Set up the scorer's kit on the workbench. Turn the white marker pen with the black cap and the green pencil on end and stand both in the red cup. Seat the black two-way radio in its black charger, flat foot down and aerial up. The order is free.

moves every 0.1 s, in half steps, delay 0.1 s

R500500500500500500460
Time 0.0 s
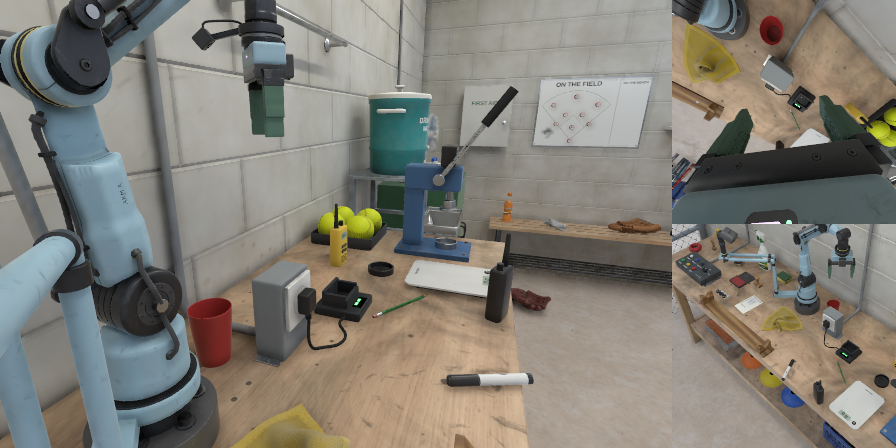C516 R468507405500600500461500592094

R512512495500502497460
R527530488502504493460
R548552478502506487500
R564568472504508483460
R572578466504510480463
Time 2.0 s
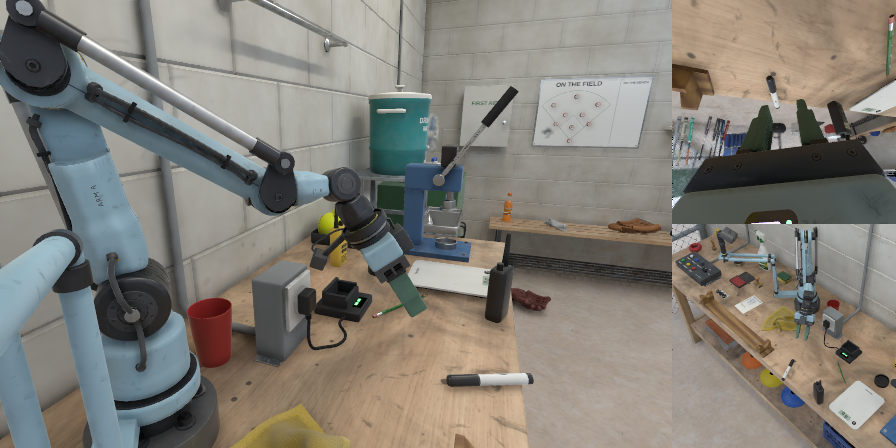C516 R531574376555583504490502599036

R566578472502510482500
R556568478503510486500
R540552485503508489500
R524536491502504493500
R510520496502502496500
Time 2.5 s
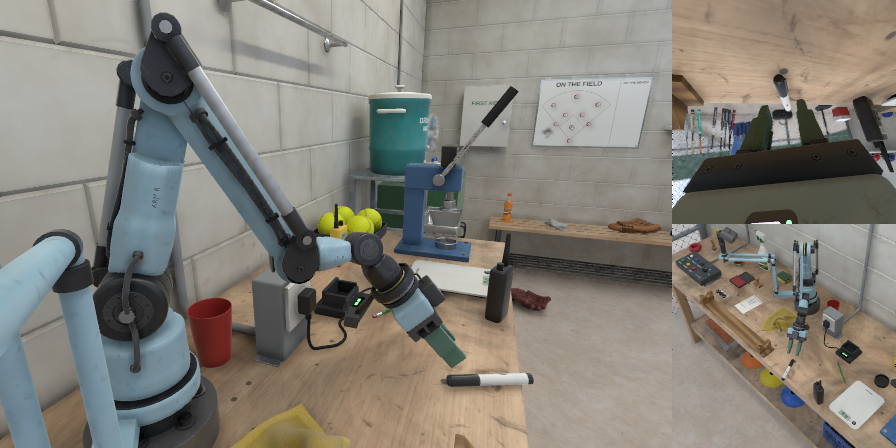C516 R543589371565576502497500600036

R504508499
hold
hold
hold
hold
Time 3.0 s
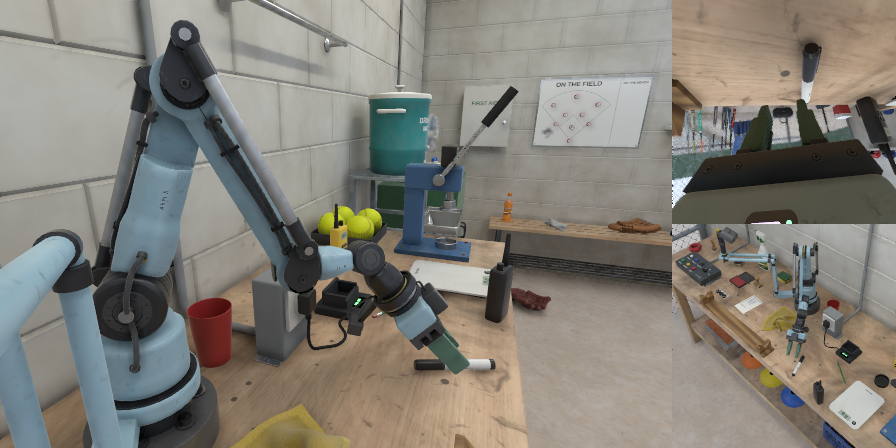C516 R544590371565576502498500600036

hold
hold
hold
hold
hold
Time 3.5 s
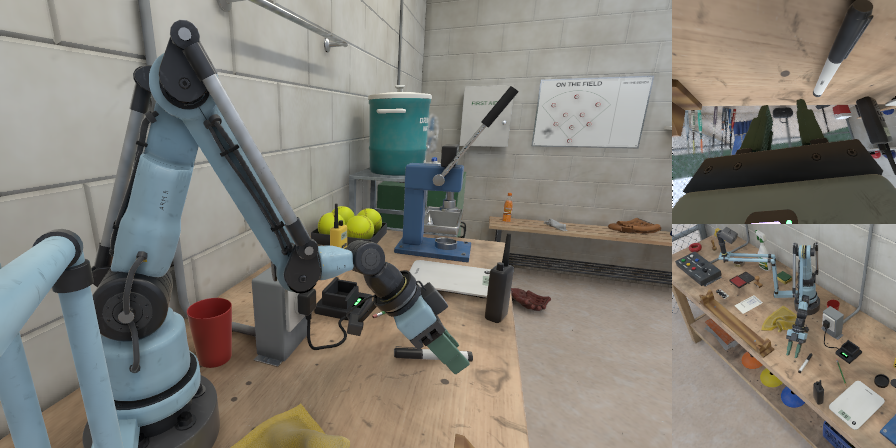C516 R543590371565576502497500600036

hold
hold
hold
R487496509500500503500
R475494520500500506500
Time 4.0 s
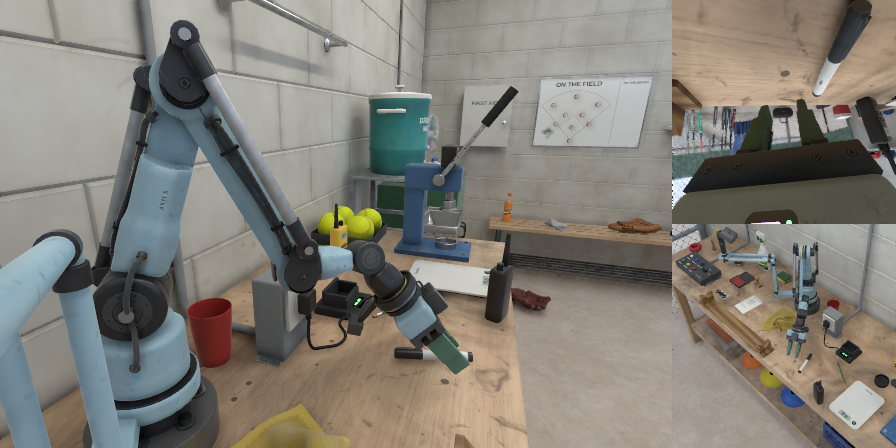C516 R543590372565576502497500600036

R459498535500500508500
R456508540498500510500
R464520538498500510500
R480530526500500508500
R497536514
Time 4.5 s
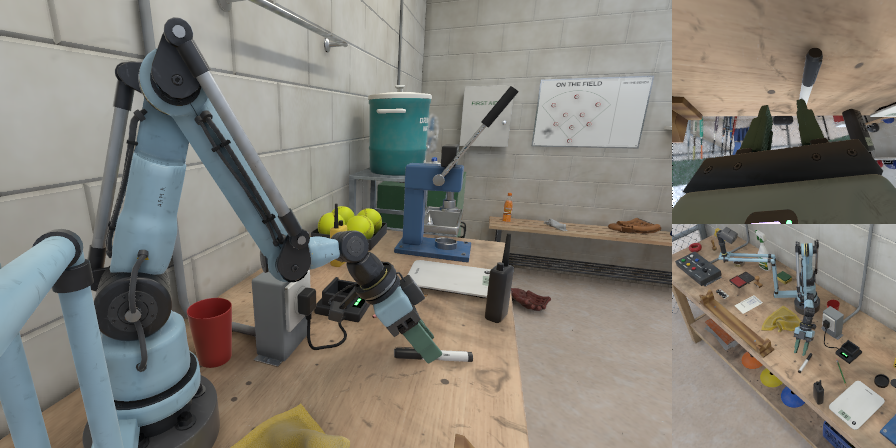C516 R535593380560580501498501600036

R505536506
R508532500
R510526499500500500464
R507522499
R508522503
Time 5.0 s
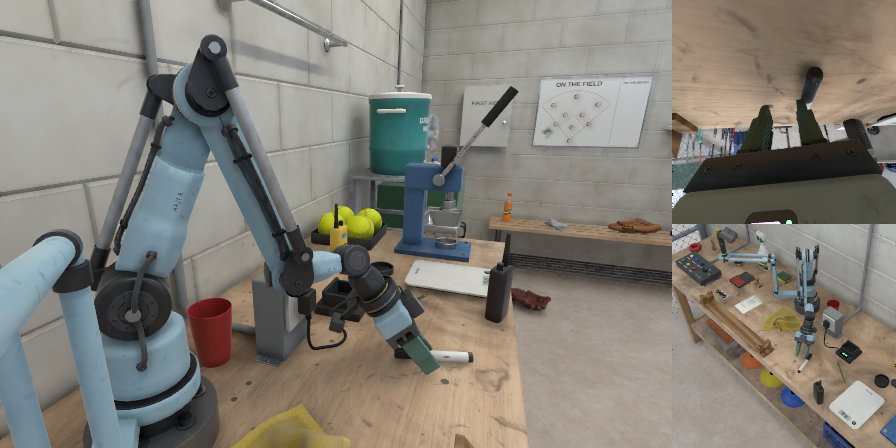C516 R536599380559581502497500600036

hold
hold
R500498500
hold
hold
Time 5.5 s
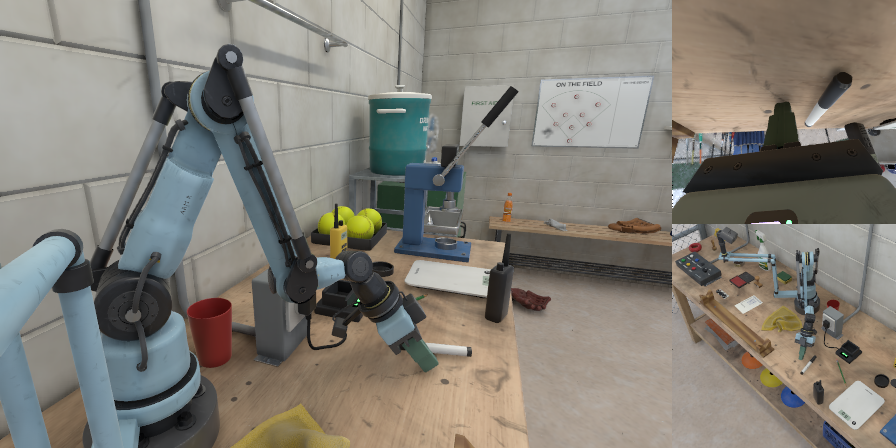C516 R536600380559581501498500600000

hold
hold
hold
R511480503500506500540
R517460509500510500540
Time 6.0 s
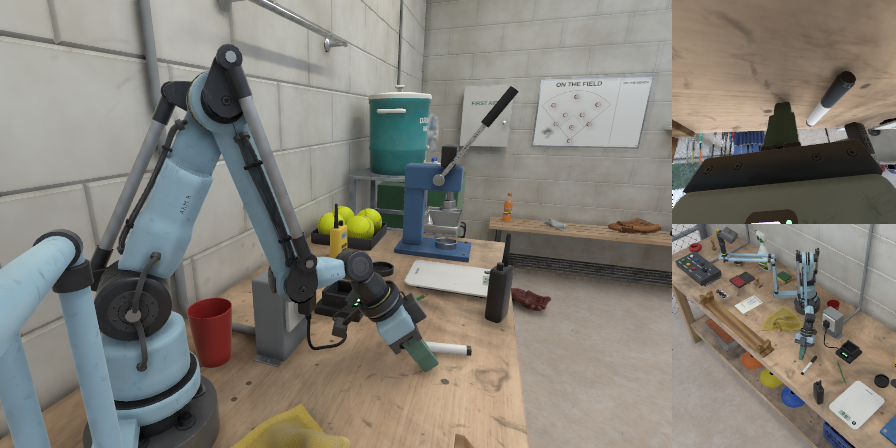C516 R537599380559581500499500600000

R514448528500514500540
R501450545500516500540
R486466562500518500540
R472488564500518500528
R469510550501514499500
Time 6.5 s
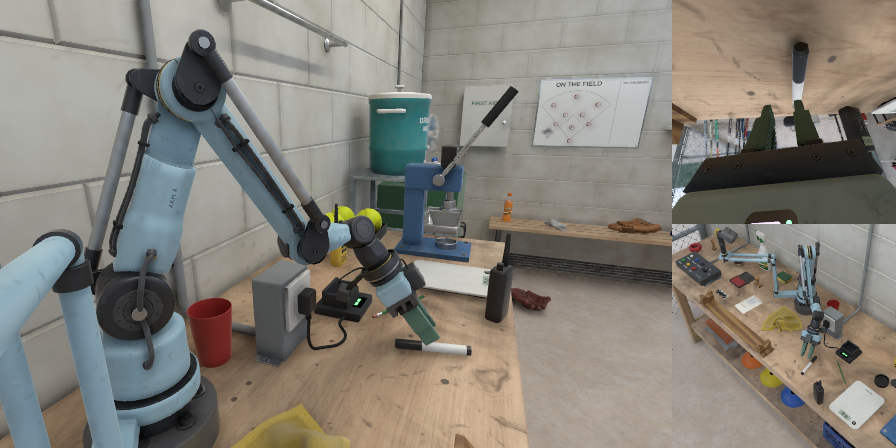C516 R536590391558581492512501599043

R470526533501512499500
R478536515
R484540506
R490536501
R493528501500500503460
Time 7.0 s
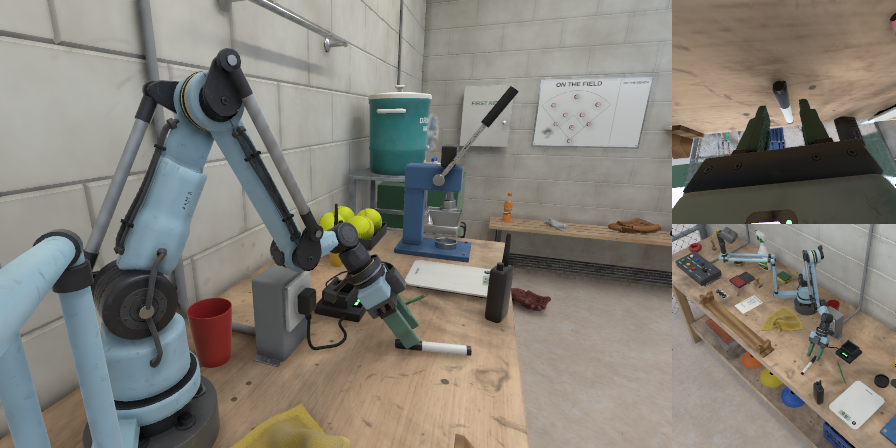C516 R531598395558581490517500598042

R496518501500500503460
R499510501500500500460
R500504500
R500502500500500500467
hold
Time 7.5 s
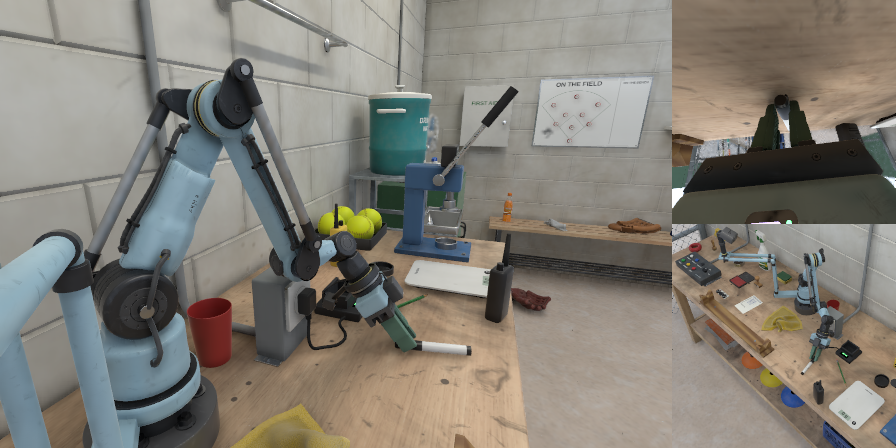C516 R531600396558581490517500598017

hold
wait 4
R501474499500502503500
R504446499503504506500
R499416496505508514500
R488402492507510523500
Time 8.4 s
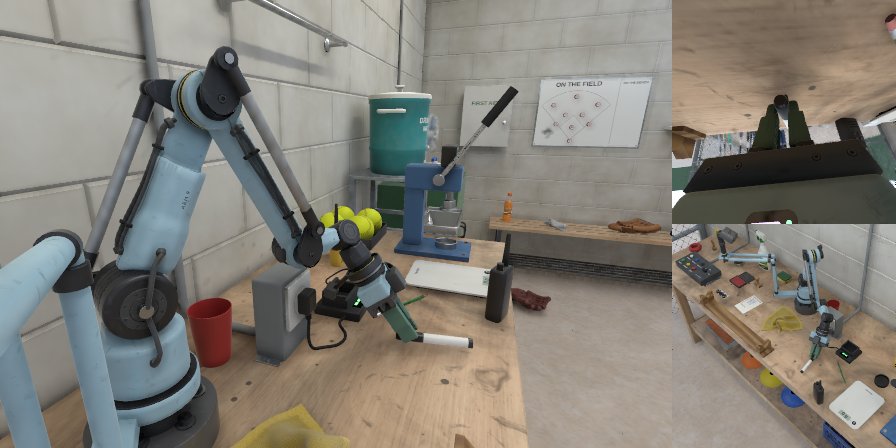C516 R531592395554584490520499598016

R465398489509510527500
R444404489507508529500
R420414492506506527500
R407426496505504526500
R398434498503502521500
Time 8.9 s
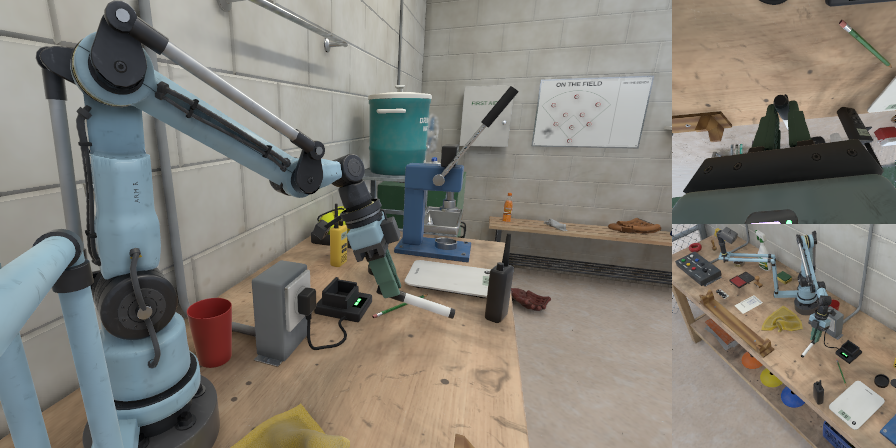C516 R517569393533594492526499596016

R395438498505502520500
R395440498505502520500
R394440497503502521500
R394440497505500523500
R391442497506500524500
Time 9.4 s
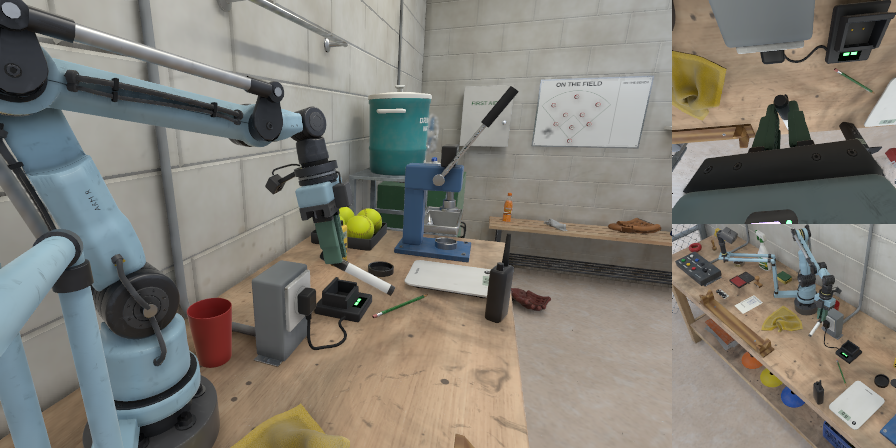C516 R489553392515599495527500596016

R390442498507500529500
R387444498507500534500
R384446495511502542500
R383450493513504547500
R383462491516508553500
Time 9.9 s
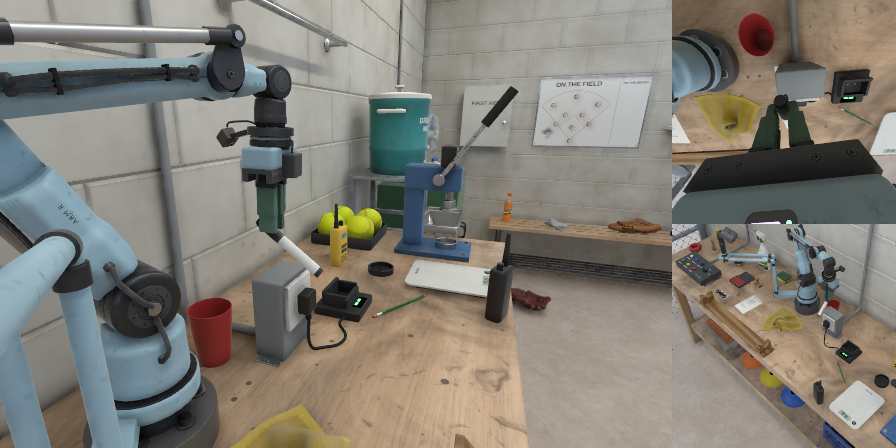C516 R465541391488599503529501596016

R387476492517508557500
R398498495521510562500
R411518500523510560500
R432534503523508552500
R449540503521506541500
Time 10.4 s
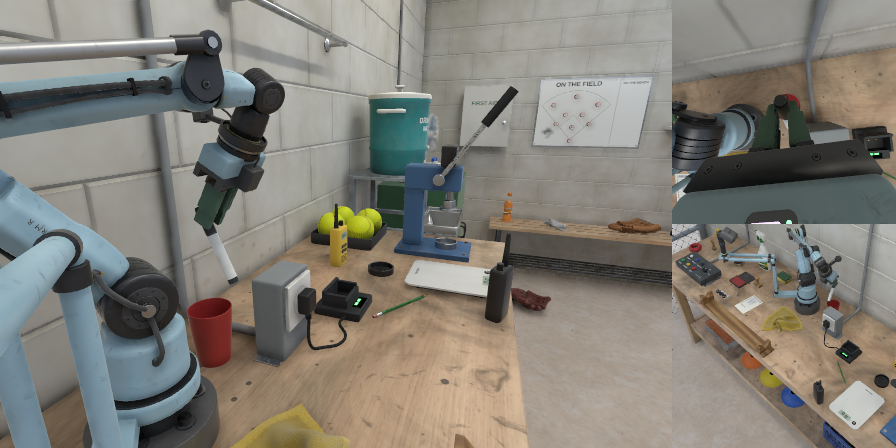C516 R441542390443579523536499593016

R472536502514504525500
R486528502506502513500
R496516501
R500506500501500501500
hold
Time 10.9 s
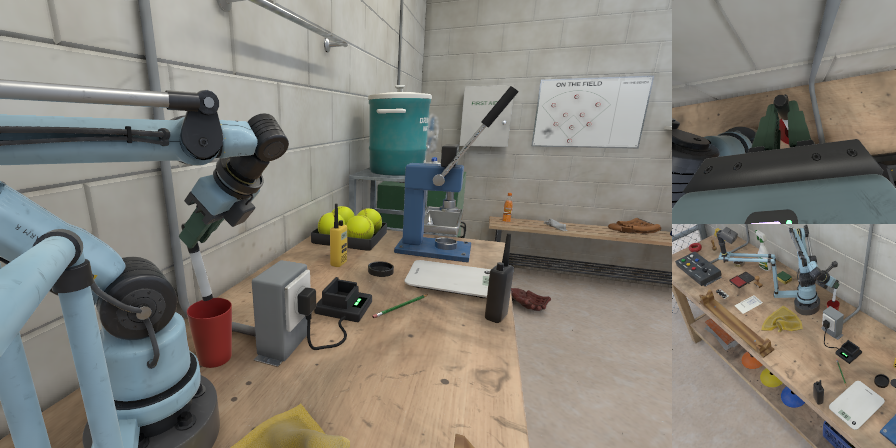C516 R438547390437573527537498593016

R500500500
hold
R499510501
R499528501
R499550501499500499500
R499568501
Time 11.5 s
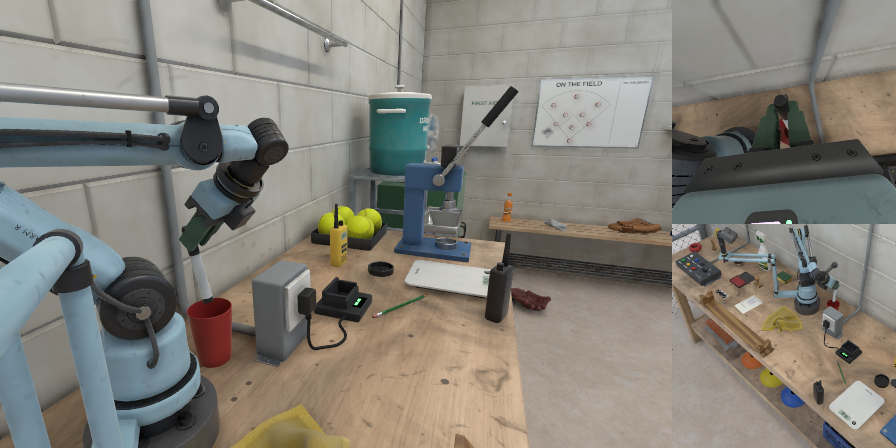C516 R437551391437573527537497593016

R499580501
R501584501
R500578500
R501564499
R501548499
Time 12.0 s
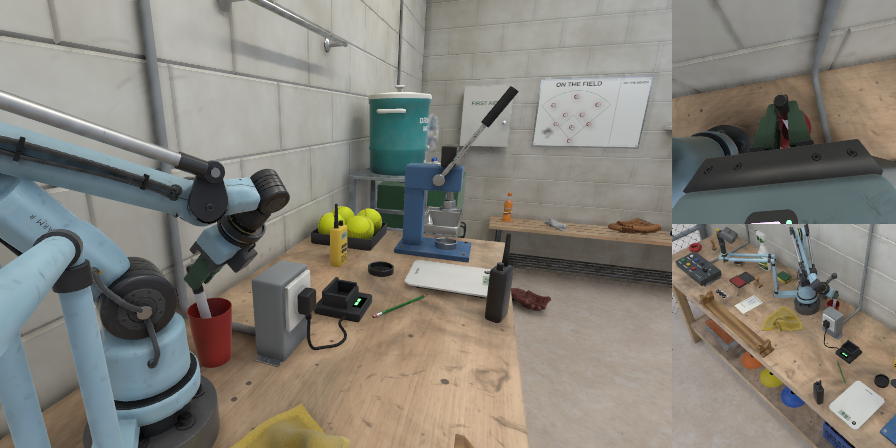C516 R437570391437573527537498593016

R503532500
R500518500500500500519
hold
hold
hold
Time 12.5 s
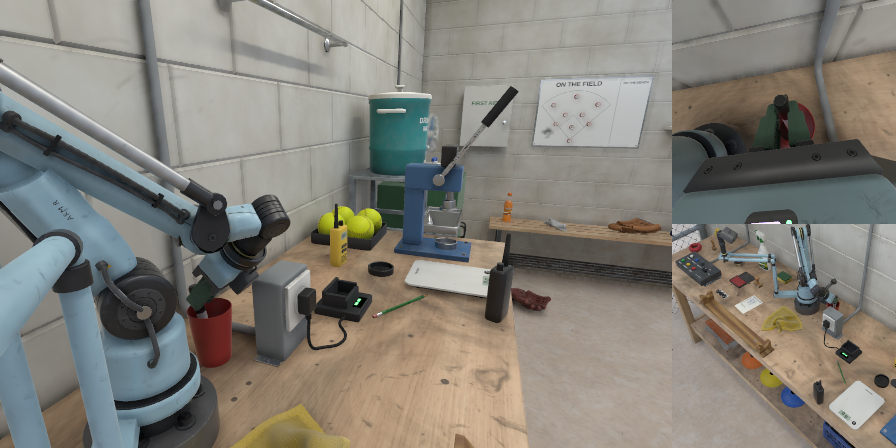C516 R437575391437573527537498593016

hold
hold
hold
hold
hold
hold
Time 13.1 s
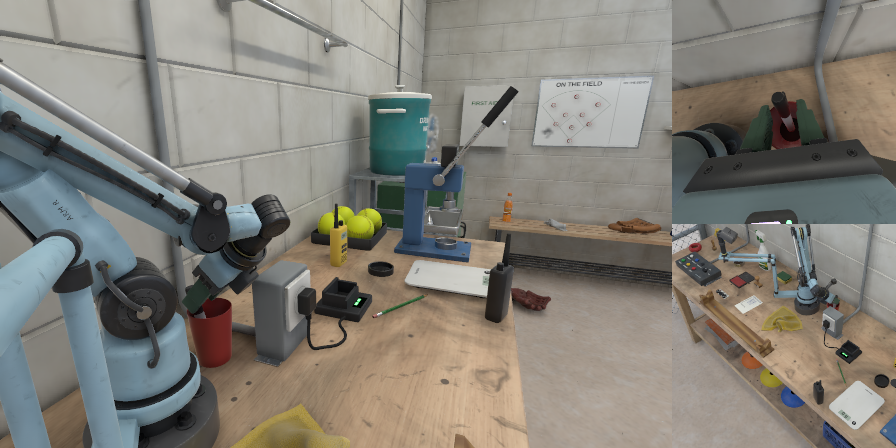C516 R437575391437573527537498593035

hold
hold
R516476494
R533452489500498497500
R553436492500494492500
R564438504501488483500
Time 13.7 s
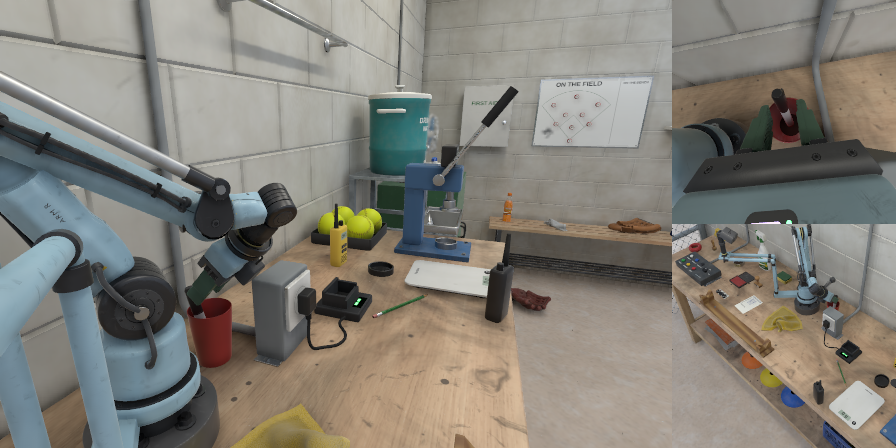C516 R443568389438574526536497593035

R584444521501478472500
R598454533503472465490
R610466546503468459500
R614480550505468458500
R615498555505468458500
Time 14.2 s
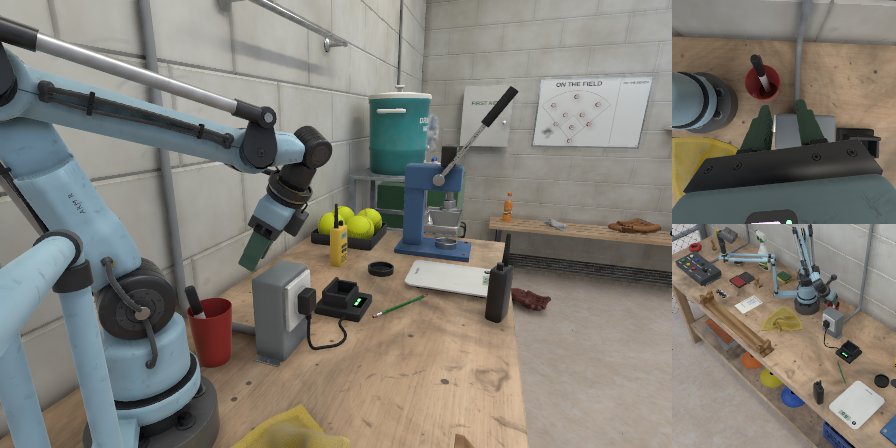C516 R469557398459590515509487599027

R614512556505470458500
R613524559505470458500
R611534559505468458500
R609546557506468456500
R605556556506468456500
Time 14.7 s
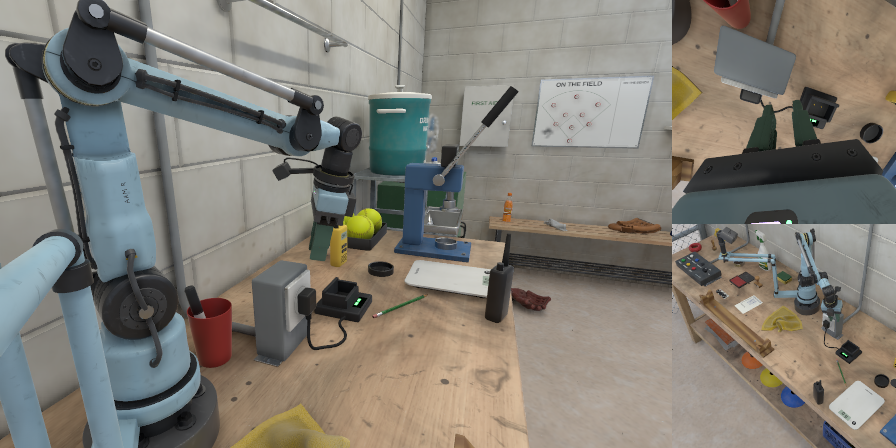C516 R492563411485598512481485597025

R601564554506470456500
R597570552505470458500
R593578551505468458500
R584582548505468458500
R569578540504472463500
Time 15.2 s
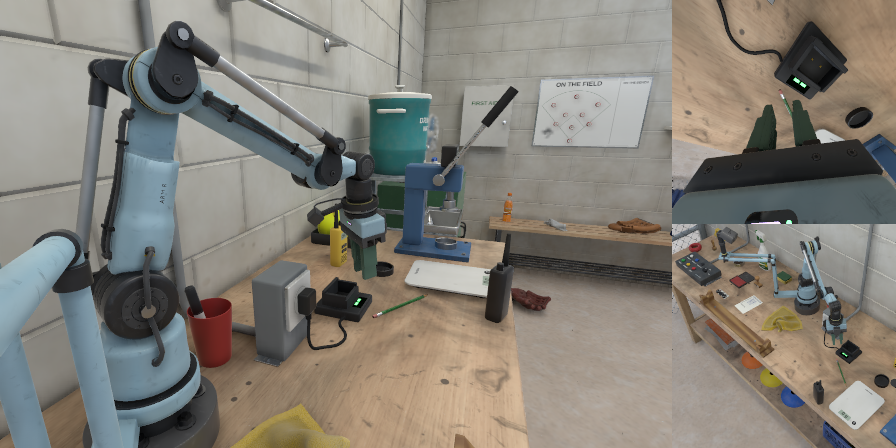C516 R517582424518597517451494587025

R552568531504478469500
R533550518502484479500
R518532511502490485500
R507516505
R501506501
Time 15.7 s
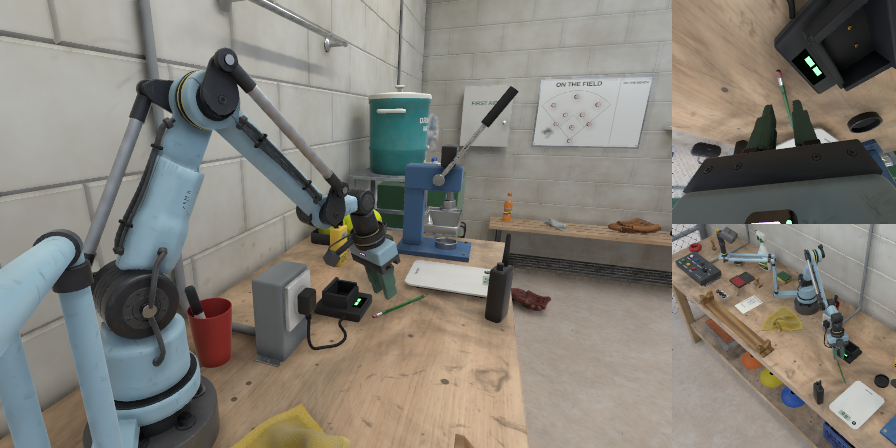C516 R523591428530593520442501581025

hold
hold
R501512501
R506526503
R507538505501500501500
R507542505
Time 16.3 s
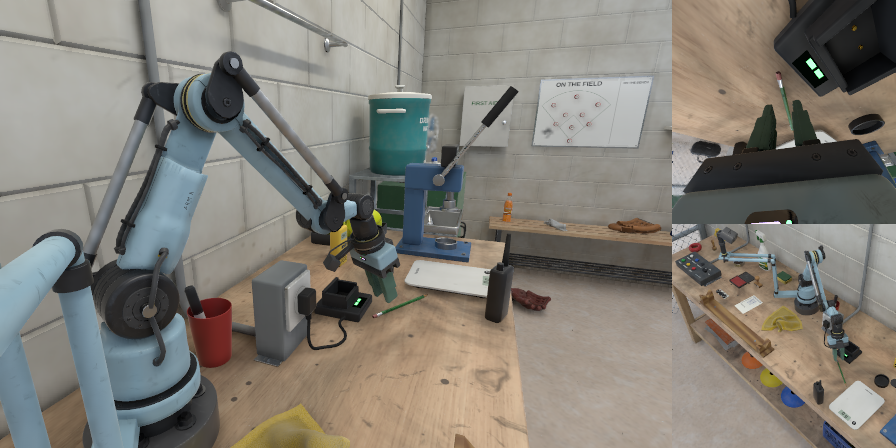C516 R524594428530593521442500581025

R504538504
R504528504500498500474
R503516503
R503508500
R501504499
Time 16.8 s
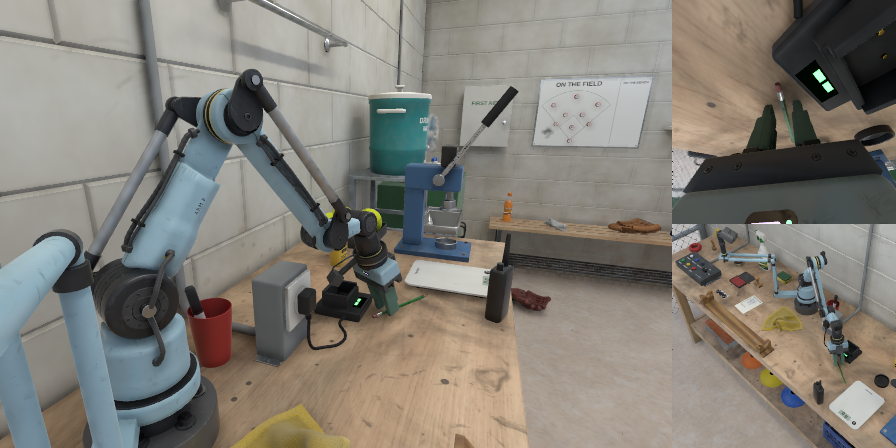C516 R525601429529593521441500581025

R500502500
hold
hold
hold
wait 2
R501474499500502503500
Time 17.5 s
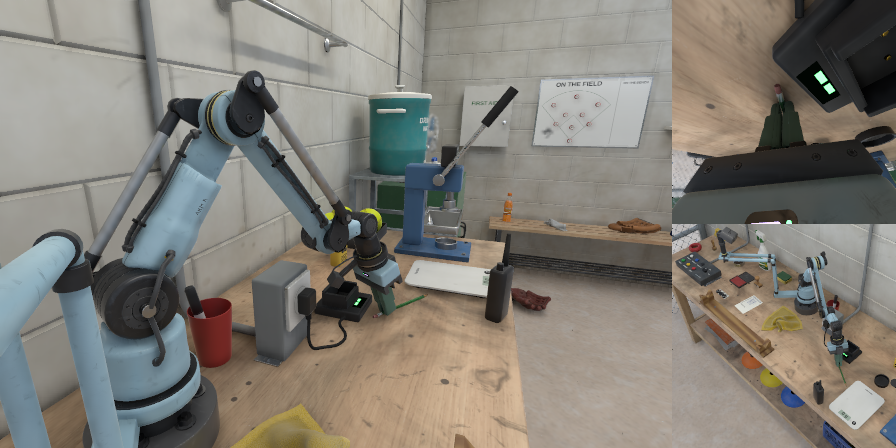C516 R525601429529593521441500581006

R500444494500506506500
R496414484499516514500
R487400474500522521500
R475392466500530527500
R459394464502532528500
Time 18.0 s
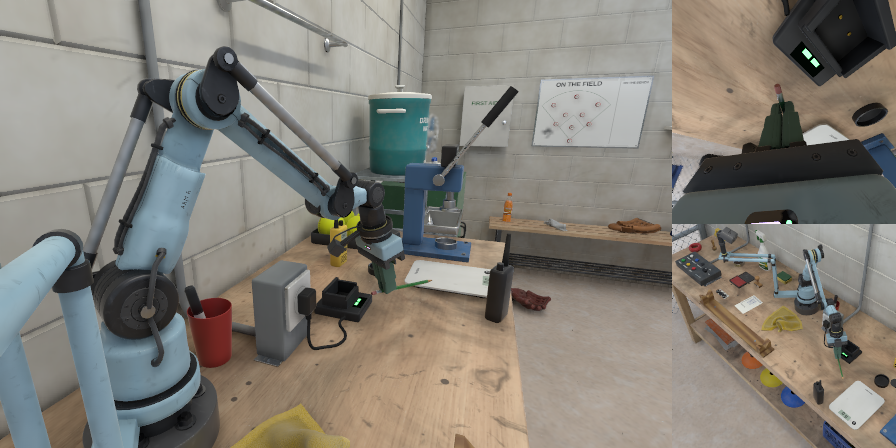C516 R522580424518597517456492589006

R443400468503534530500
R431406469504534531500
R421412470503534533500
R415418469501534534500
R412420469501536534500
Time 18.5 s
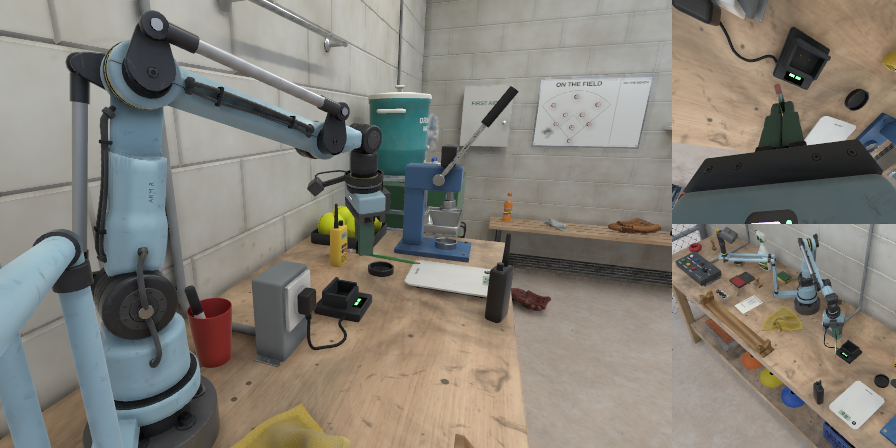C516 R507560417499598517482483597006

R408420468503536536500
R407424466501536537500
R404428466501538540500
R402432464500538541500
R398434466500540541500
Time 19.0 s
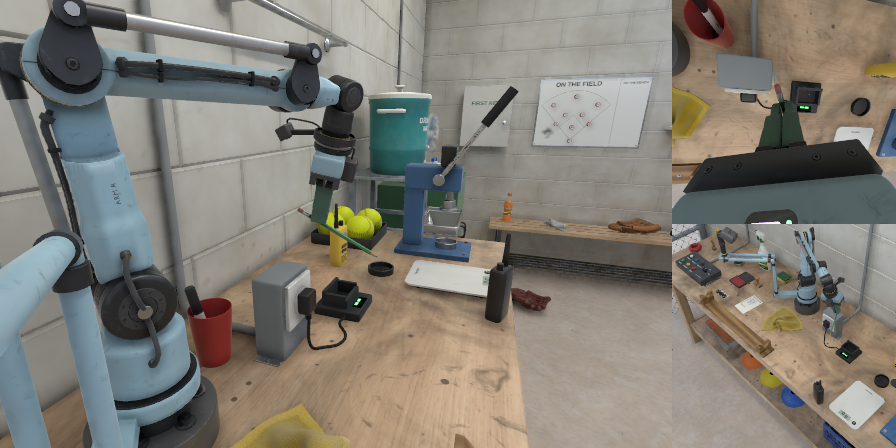C516 R484542409476594522519482597006

R395440466498540545500
R394444467498540548500
R394456467498538551500
R394472470498538551500
R399508476499536552500
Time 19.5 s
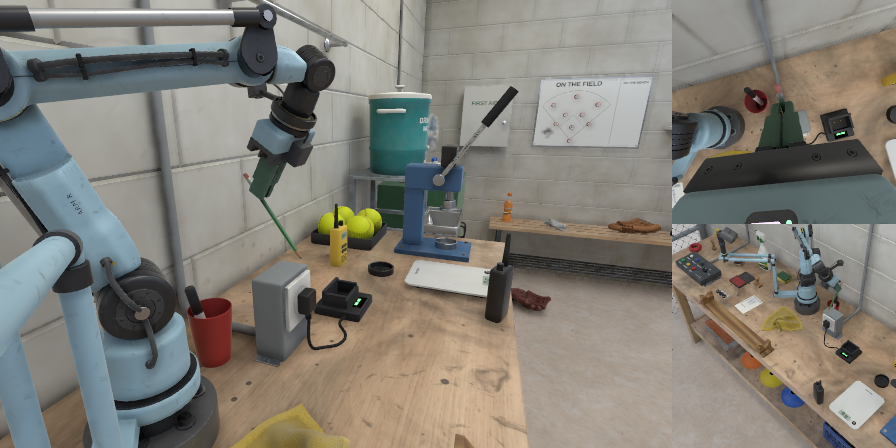C516 R459530401451580533553498585006

R410540482502534550500
R430562488503528538500
R451564494503520527500
R472552496502510514500
R487534498501504507500
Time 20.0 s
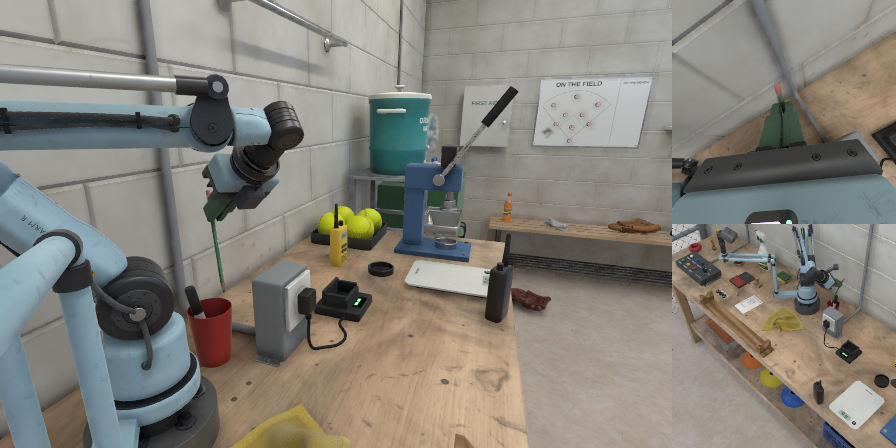C516 R443542398437563546568514572006

R496516498
hold
hold
hold
R501520499
R501540499
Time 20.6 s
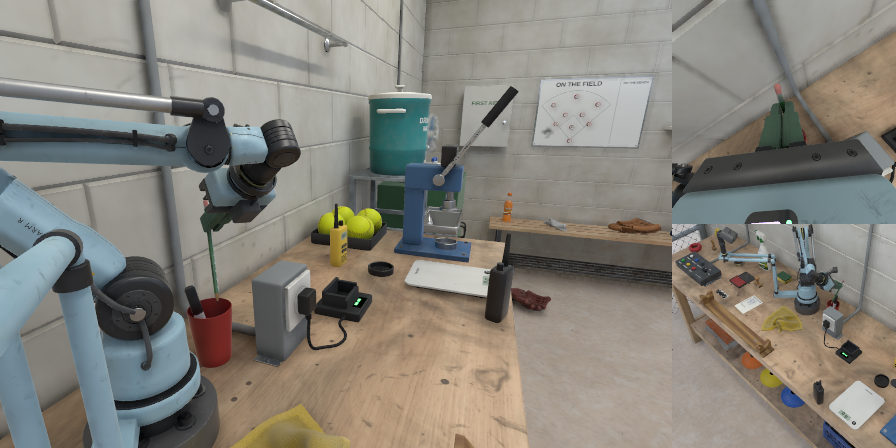C516 R443544398437563546568515572006

R501564499
R501576499
R501582499500500497500
R500582500
R500572500
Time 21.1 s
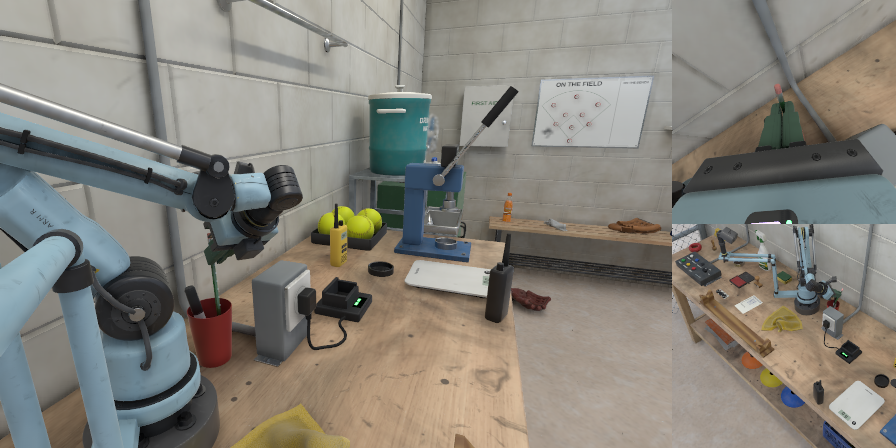C516 R443562398438563547568514572006

R500558500
R501540499
R501524499500500500520
R500512500
hold
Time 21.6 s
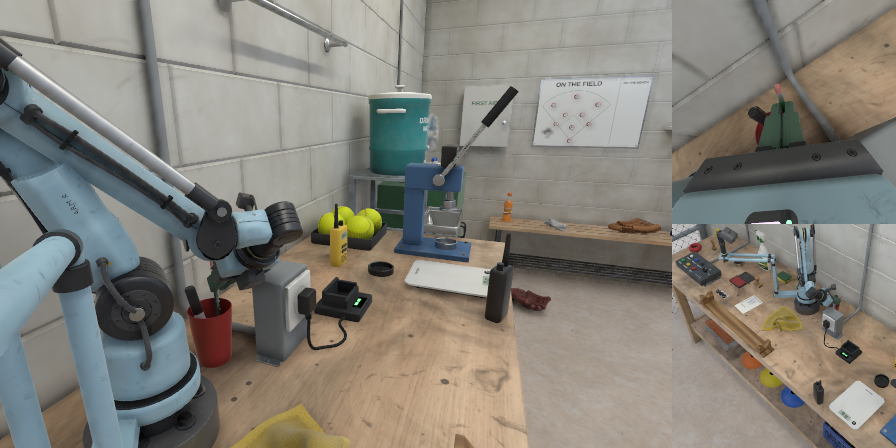C516 R443571398438563547568514572017

hold
hold
hold
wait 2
R516478488
R535456479
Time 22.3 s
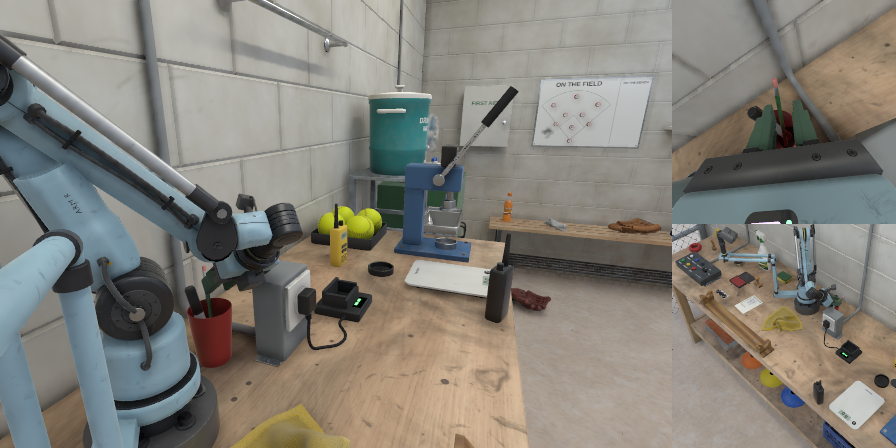C516 R443570397438563547568514572026

R553442478497504500500
R566442489496510498500
R583448508492522497500
R602454526489532497530
R612466539486538497500
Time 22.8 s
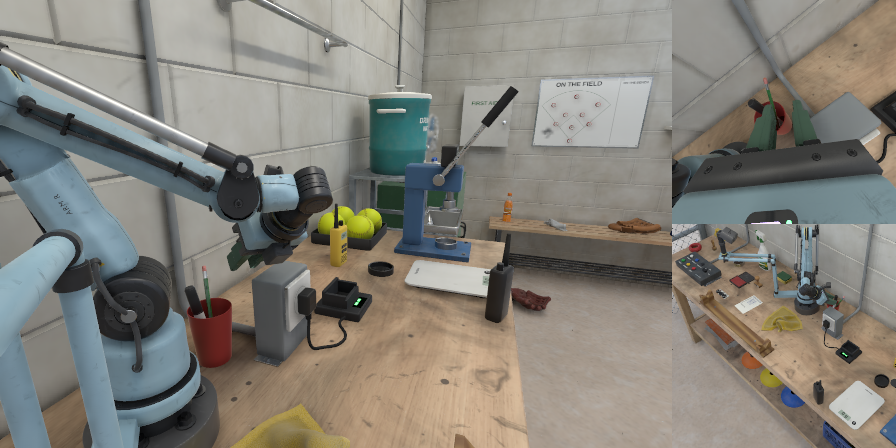C516 R461557396445566551577516562026

R616476543485540495500
R618484546486540494500
R618488546486540494500
R620492545486542494500
R618498544486542494500
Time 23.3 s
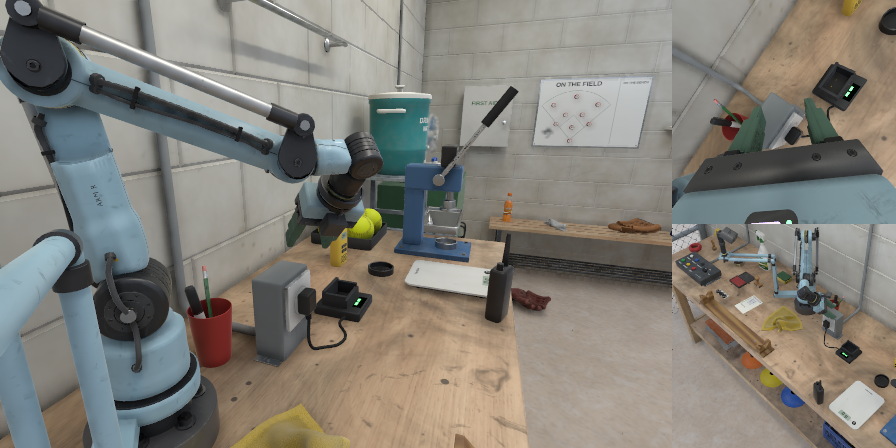C516 R489553407465574557593519532056

R621502541487542495500
R621504538487540495500
R623506534485540495500
R623508531485540495500
R625512527486542494500
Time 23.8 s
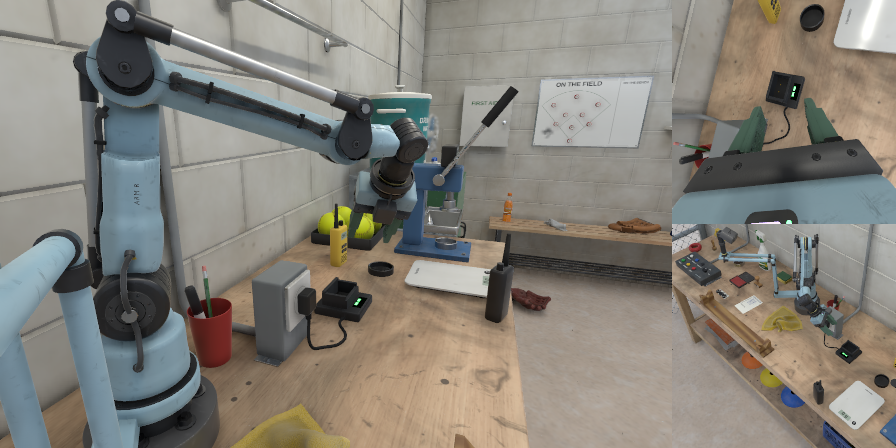C516 R518554415486582555598517498056

R625514524486542494500
R624516520486542494500
R624518517486540494500
R624522511486540494500
R623524507486540494500
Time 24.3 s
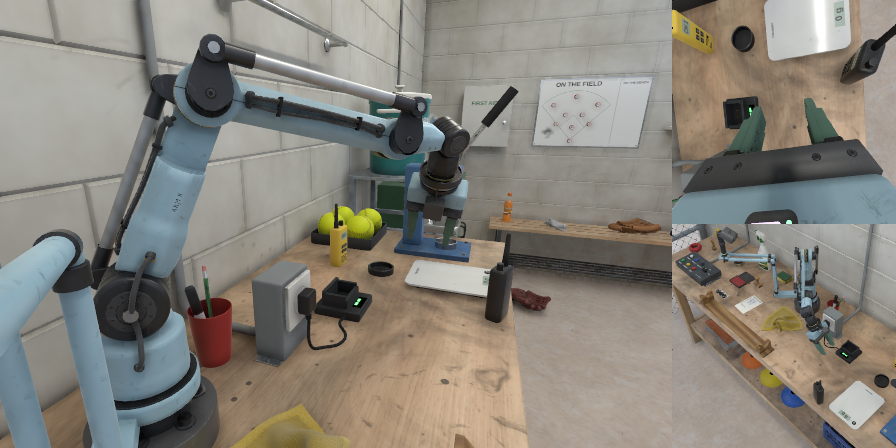C516 R547557419507588546593511465056

R624528503486542494500
R620532498486542494500
R605536496486536494500
R585536492487530495500
R555530495493522495500
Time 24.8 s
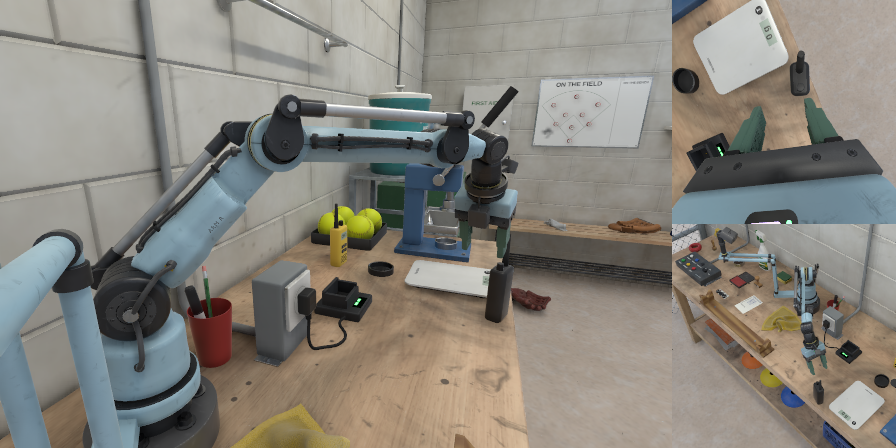C516 R573565419523592531578502438056

R531522499497514497500
R513512499499506499500
hold
hold
hold
R505516506
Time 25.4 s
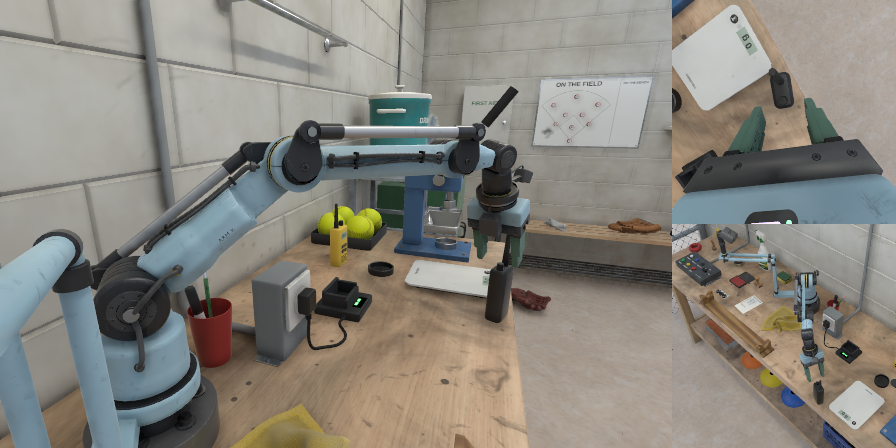C516 R577568418525592528574500433056

R511534512
R515550516
R515554516
R511546515
R508536512499500499460
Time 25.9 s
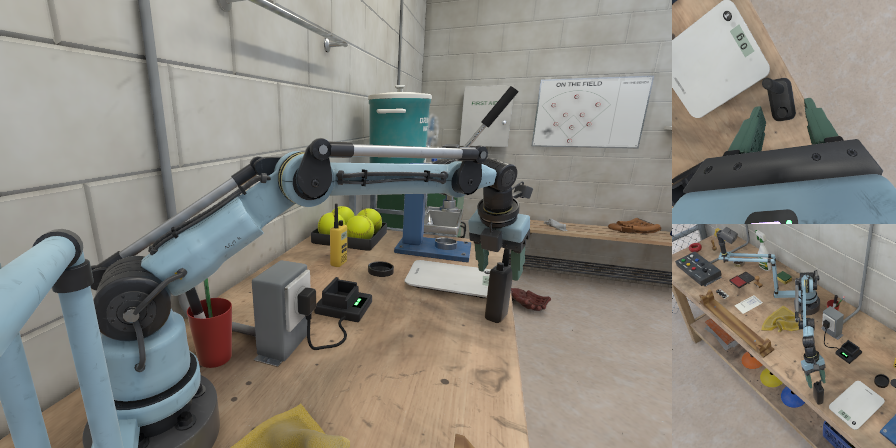C516 R581579422525592528574500433056

R507522507499500499460
R504512504500500500460
hold
R500502500500500500460
R500502500500500500490
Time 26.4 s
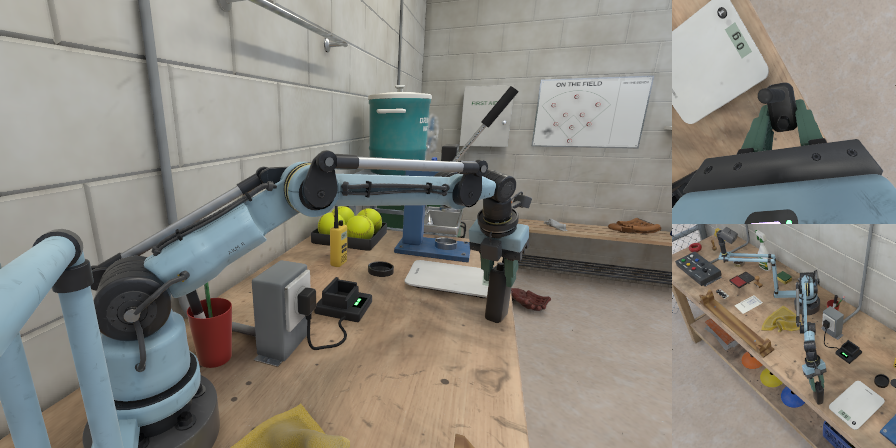C516 R581581423526592528574500433033

R500502500500500500490
R500502500500500500490
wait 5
R493486495
R482470492500496500500
R464460493499482499500
R448462496497464500500
R439472504494448500500
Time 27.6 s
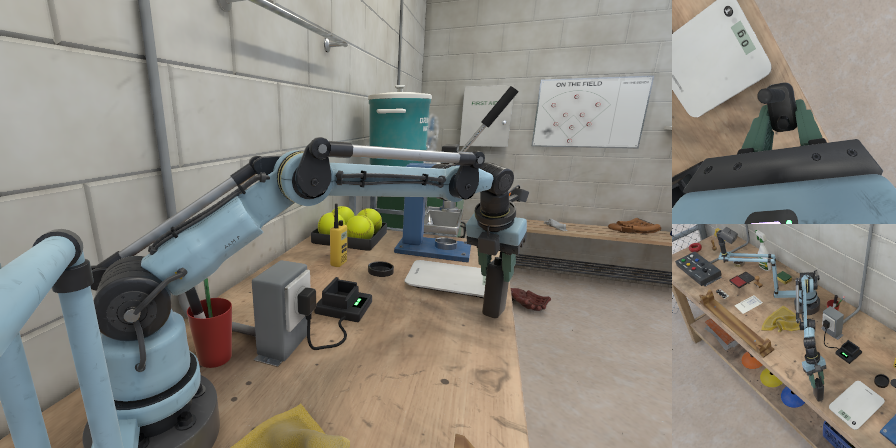C516 R575575421523593530581499441033

R440478511494438500500
R441484516494434500500
R443486514494432500500
R443488514494432500500
R443488514494432500500
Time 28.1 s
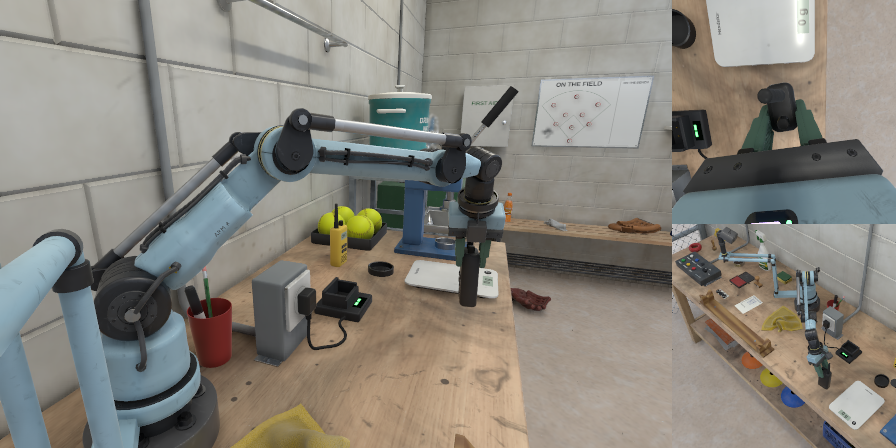C516 R562571424508594533599497486033

R441486513497432500500
R441486513497432500500
R443488512497432500500
R443490512497432500500
R443490512497432500500
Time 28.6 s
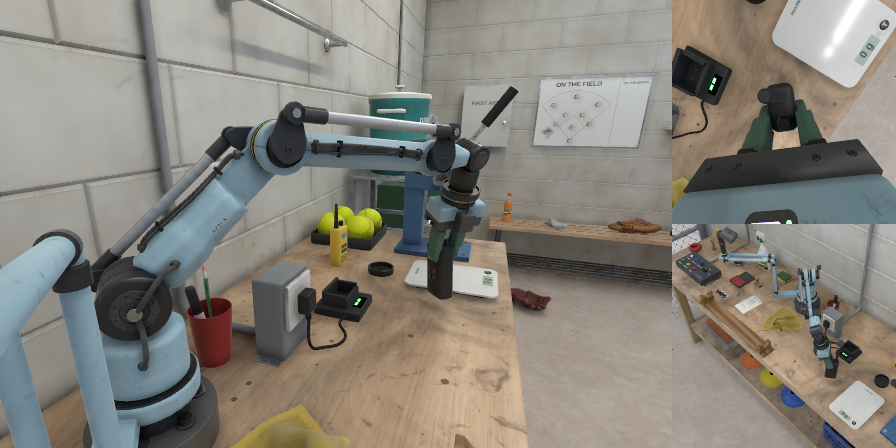C516 R549569427490595529591497541033

R444488510497432500500
R446488509497432500500
R446490509499432501500
R446490509499432501500
R447490510499432501500
